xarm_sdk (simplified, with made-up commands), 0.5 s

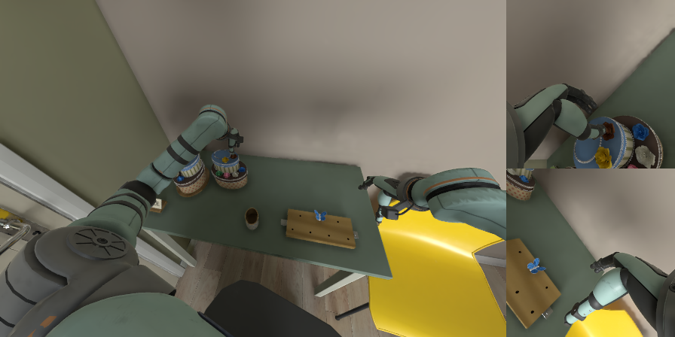R 470 -115 174, 1 0 -100, 90 43 1, 81, tips 13 -11 103, 18 88 105, 3 89 106. L 528 347 157, 0 0 -100, -97 -25 0, 31, tips 12 -18 105, 20 -61 105, 5 -61 106. Base. Head 27 42. Camera 124 37 582, 59 34 -73, 45 -89 -5
right.set_servo_cartesian([470.1, -115.1, 174.4, 179.5, 0.2, 115.5])
right.set_gripper_position(850)
right.move_thumb(12.9, -10.6, 103.2)
right.move_index(17.7, 87.8, 104.7)
right.move_middle(3.3, 89.2, 105.6)
left.set_servo_cartesian([527.8, 346.9, 156.9, -179.9, 0.0, -75.2])
left.set_gripper_position(329)
left.move_thumb(12.2, -17.6, 104.6)
left.move_index(20.2, -61.5, 104.9)
left.move_middle(5.2, -61.3, 105.6)
base.move(0.0, 0.0, 0.0)
head.move(27.0, 41.6)

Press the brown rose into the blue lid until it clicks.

right.set_servo_cartesian([471.3, -115.0, 173.7, 179.6, 0.3, 115.5])
right.move_thumb(12.9, -10.6, 103.3)
right.move_index(17.7, 88.4, 104.7)
right.move_middle(3.3, 89.3, 105.6)
left.set_servo_cartesian([528.0, 346.9, 146.5, -179.9, 0.1, -75.3])
left.set_gripper_position(343)
left.move_thumb(12.8, -16.3, 104.2)
left.move_index(20.1, -61.1, 104.9)
left.move_middle(5.2, -61.3, 105.7)
base.move(0.0, -0.1, 0.0)
head.move(26.9, 41.7)
